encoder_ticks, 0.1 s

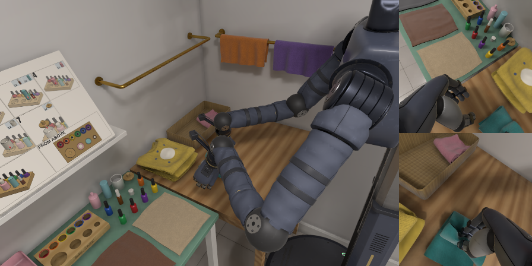R joints 31 -1 -45 68 2 -96 137, 538 -34 49, 20 34 -92, -3 -93 -36, 0, tips 15 34 125, 23 49 125, 4 48 126, -13 47 122, -28 49 110. L joints 23 43 -50 111 29 -72 139, 495 157 132, 29 -67 -68, -31 -74 60, 32, tips 15 -23 124, 21 -70 125, 4 -70 125, -13 -70 122, -28 -73 109. Torso joints 849. Base. Camera 95 819 858, 43 -70 -58, -88 -47 -8
2398,2032,1538,2821,2074,951,3611,0,15,34,125,23,49,125,4,48,126,-13,47,122,-28,49,110,2314,2537,1485,3312,2379,1225,3627,32,15,-23,124,21,-70,125,4,-70,125,-13,-70,122,-28,-73,109,849,0,0,2048

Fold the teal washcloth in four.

2403,2031,1524,2798,2088,973,3622,0,18,59,116,20,36,120,4,41,123,-13,47,122,-28,50,110,2314,2536,1484,3311,2379,1226,3627,32,15,-23,124,21,-70,125,4,-70,125,-13,-70,122,-28,-73,109,850,0,0,2048
